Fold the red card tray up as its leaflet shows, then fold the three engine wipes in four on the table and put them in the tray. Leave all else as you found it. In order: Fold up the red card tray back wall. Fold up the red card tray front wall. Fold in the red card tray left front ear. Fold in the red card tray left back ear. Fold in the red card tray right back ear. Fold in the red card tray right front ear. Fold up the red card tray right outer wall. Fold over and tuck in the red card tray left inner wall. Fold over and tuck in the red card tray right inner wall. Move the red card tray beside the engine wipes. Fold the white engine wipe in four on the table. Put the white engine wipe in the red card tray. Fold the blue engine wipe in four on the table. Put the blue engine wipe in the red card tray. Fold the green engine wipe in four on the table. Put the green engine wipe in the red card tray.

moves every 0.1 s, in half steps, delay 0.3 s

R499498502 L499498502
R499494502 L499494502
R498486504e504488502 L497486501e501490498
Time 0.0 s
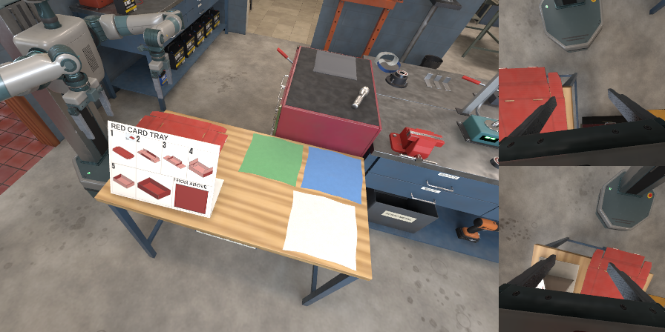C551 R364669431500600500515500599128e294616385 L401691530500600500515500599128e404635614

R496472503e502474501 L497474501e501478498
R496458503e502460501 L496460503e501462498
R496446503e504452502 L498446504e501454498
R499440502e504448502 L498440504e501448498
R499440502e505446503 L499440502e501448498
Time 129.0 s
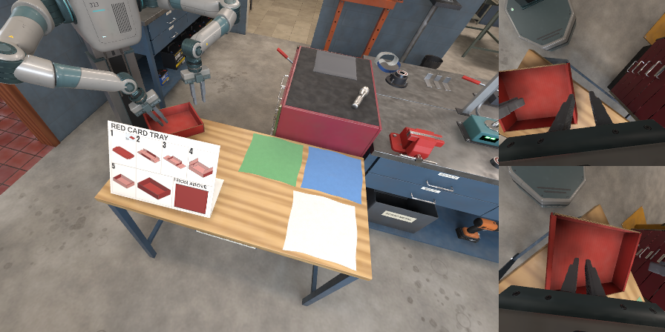C551 R405703480530594517581466547016e320600430 L450687511505600493585499553036e483606592

R445494472483500532500 L525426551489494490500
R447500471482500529500 L524428553489494490506e504464575
R463520480488500521500 L525426551489492490500e503466574
R480542491 L525426551487492490500e499468577
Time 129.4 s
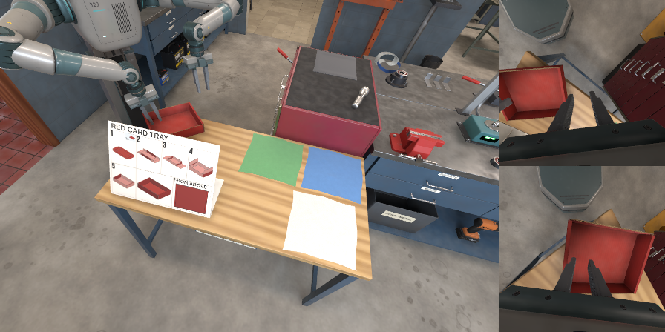C551 R397698475512599507586486549030e325591432 L455675520511598486582498557039e486600606

R491558496497500505500 L525428551487492490500e497472578
R496560498499500502494 L525428551489492490506
R497540501 L525426551489492490500
R497522501498500499494 L524426553488494492500
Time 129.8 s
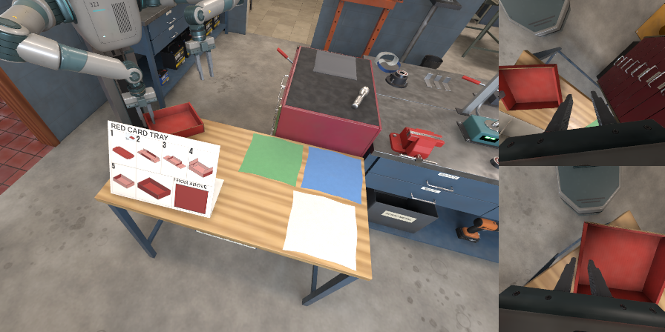C551 R392703472500600501587499550030e329593433 L459662529518596479580498560045e486594620

L524426553488494492500
R497500501500500500494 L524426553487494490506
L524426553489492490500
R498498499501500498496 L523426550489492490503
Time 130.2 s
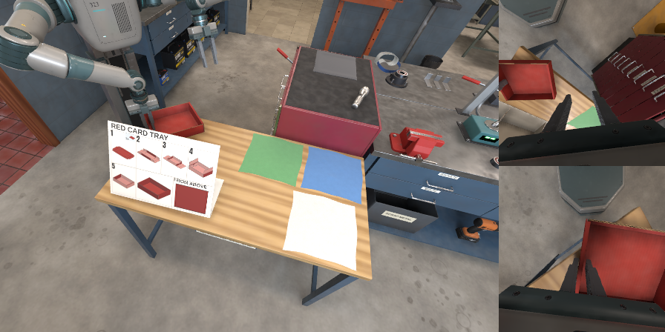C551 R392709472500600500587500550018e331596434 L464650537524593473577499564051e484590634

L525426551489492490500
R497498501500500500497 L524430549489494490500
L514450535492496494500
hold
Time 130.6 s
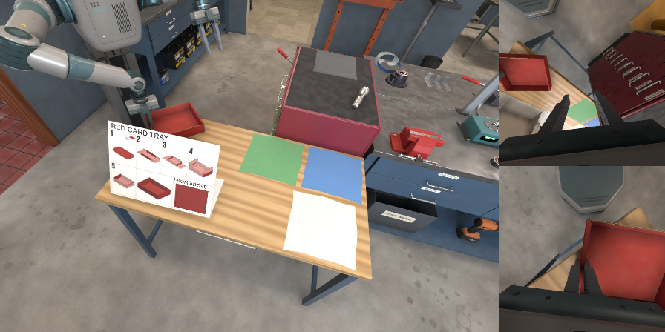C551 R392709472500600500587500550009e330596433 L469637546530590467574499567060e480589647

L500492504499498497500
hold
hold
hold
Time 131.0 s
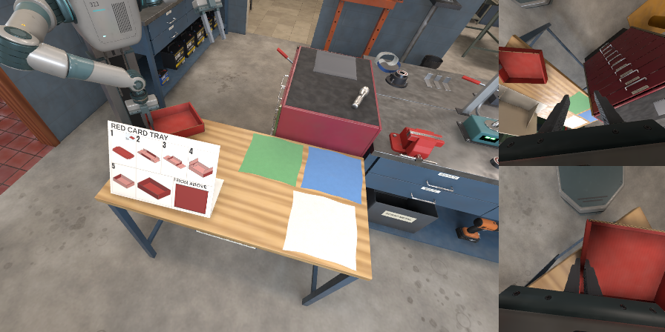C551 R392709472500600500587500550009e330596434 L471630552534587464573500569060e478589654

hold
hold
R496498500 L496496500
hold
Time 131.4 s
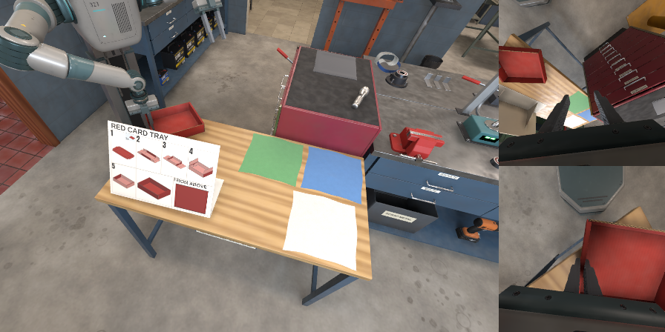C551 R392709472500600500587500550009e330596434 L471630552535587464572500569060e478588653

hold
R496486498
R496472498 L496498500
R498446499
R497422501
R498400504501496498500
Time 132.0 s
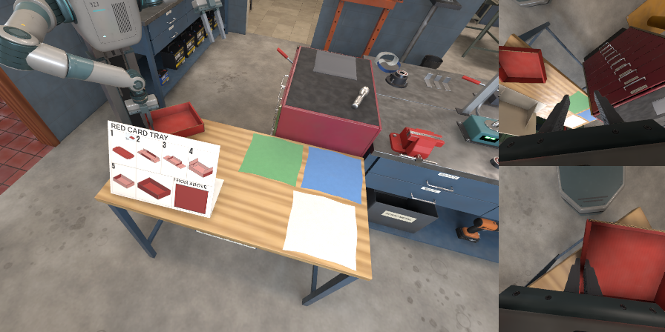C551 R391707472500600500587500550009e330595433 L471630552535587464572500569060e478588653

R496388509501492498500e478430505
R496384509500488500500e479426508
R495382511500488500500e478428509
R496382509500488500500e477432511
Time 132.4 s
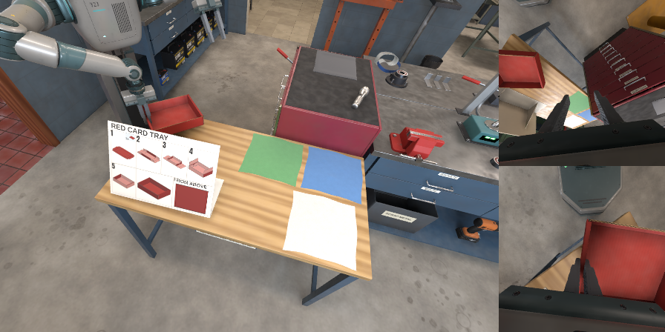C551 R391693472500600500586500551009e326586433 L471630552535587464572500569060e478588653

R496382509500488500500e476434513
R496382509500488500500e475436515 Le500494500
R496382509500490500500e475440515
R495382511500490500500e477444516
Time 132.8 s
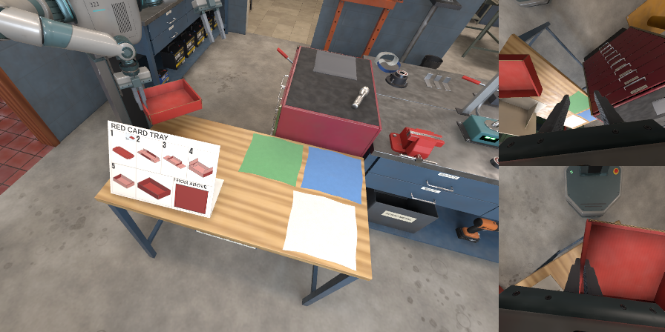C551 R391672474500600500582500558009e322573435 L471630552535587464572500569060e478588653

R496382509500490500500e478444518
R496382509500488500500e480446519
R496382509502488501500e480448519
R495382511502488501500e482450520
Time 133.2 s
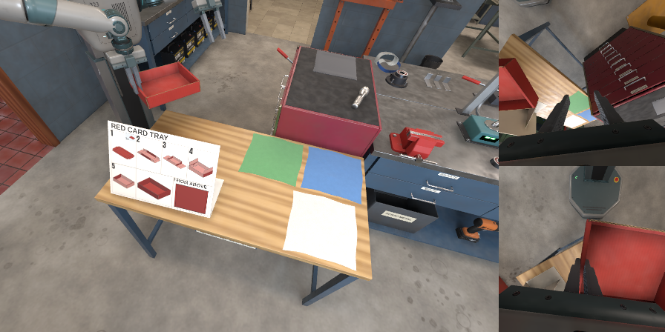C551 R391652475500600499578500563009e317562438 L471630552535587464572500569060e478587653

R496388509500490500500e484454521
R495422506
R496460505500496500500
hold
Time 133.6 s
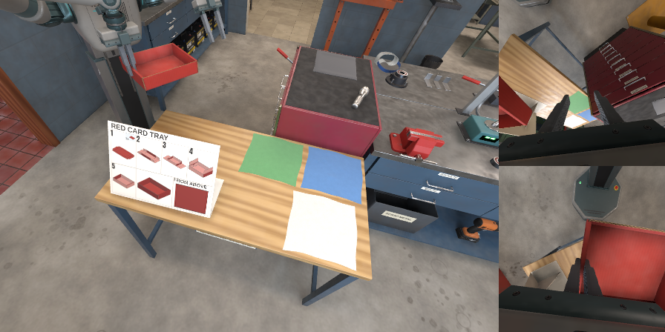C551 R390632477500600500573500568009e313553442 L471630552535587464572500569060e478587653

hold
hold
hold
B500499501
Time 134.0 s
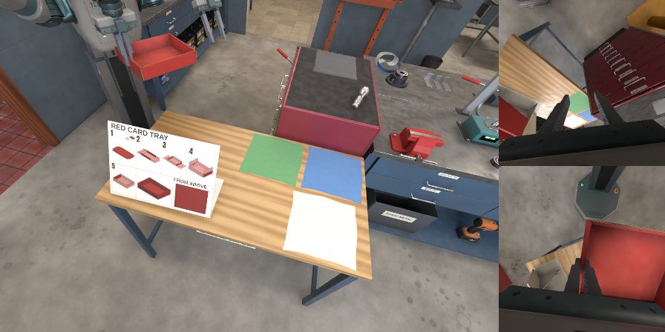C551 R390627477500600500572500570009e313551443 L471630552535587464572500569060e478587653

B501495502
B501488505
R495498496 B502481508
B503476510
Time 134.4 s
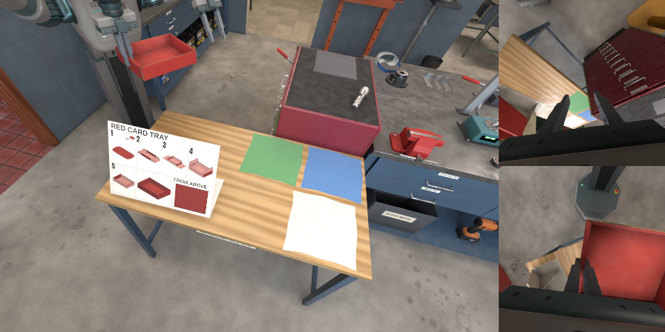C551 R390627477500600500572500570009e313551442 L471630552535587464572500569060e477587653

B504470512
B505464515
B506459518
B506454520
